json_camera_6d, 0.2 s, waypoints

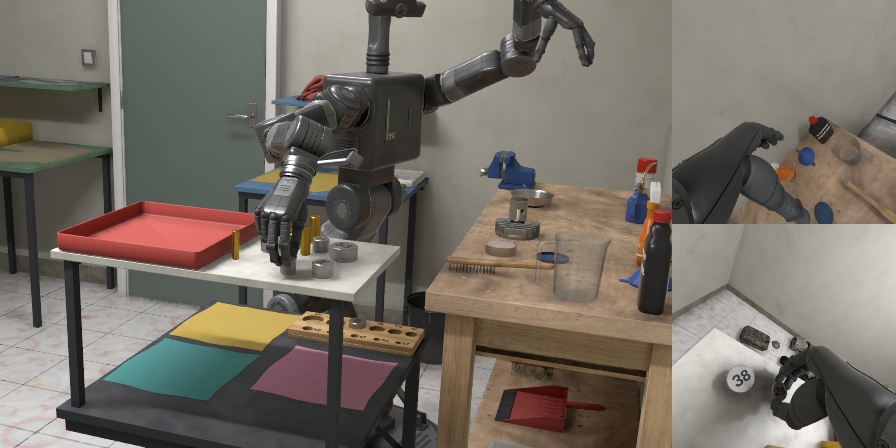R -86 58 1437, -3 97 25, -40 22 -89, 20, tips 16 29 124, 24 65 125, 7 63 125, -10 40 61, -21 40 55. L 536 -392 1939, -3 97 25, -83 -17 54, 96, tips 15 12 123, 21 -106 124, 4 -106 125, -13 -107 122, -28 -104 102. Base. Camera 767, 3 -97 -25
{"right": {"position": [-0.086, 0.058, 1.437], "rotation": [0.915, 0.132, -0.381, -0.402, 0.217, -0.890], "gripper": 0.020, "thumb": [0.016, 0.029, 0.124], "index": [0.024, 0.065, 0.125], "middle": [0.007, 0.063, 0.125], "ring": [-0.010, 0.040, 0.061], "little": [-0.021, 0.040, 0.055]}, "left": {"position": [0.536, -0.392, 1.939], "rotation": [-0.561, 0.192, -0.805, -0.827, -0.171, 0.535], "gripper": 0.096, "thumb": [0.015, 0.012, 0.123], "index": [0.021, -0.106, 0.124], "middle": [0.004, -0.106, 0.125], "ring": [-0.013, -0.107, 0.122], "little": [-0.028, -0.104, 0.102]}, "base": [0.000, 0.000, 0.000]}

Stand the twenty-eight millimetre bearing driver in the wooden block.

{"right": {"position": [-0.085, 0.031, 1.430], "rotation": [0.920, 0.129, -0.369, -0.389, 0.216, -0.895], "gripper": 0.006, "thumb": [0.017, 0.047, 0.118], "index": [0.022, 0.055, 0.122], "middle": [0.006, 0.054, 0.121], "ring": [-0.010, 0.041, 0.057], "little": [-0.021, 0.041, 0.053]}, "left": {"position": [0.537, -0.391, 1.939], "rotation": [-0.561, 0.190, -0.806, -0.827, -0.168, 0.536], "gripper": 0.096, "thumb": [0.015, 0.012, 0.123], "index": [0.021, -0.106, 0.124], "middle": [0.004, -0.106, 0.125], "ring": [-0.013, -0.107, 0.122], "little": [-0.028, -0.104, 0.102]}, "base": [-0.001, 0.000, 0.000]}
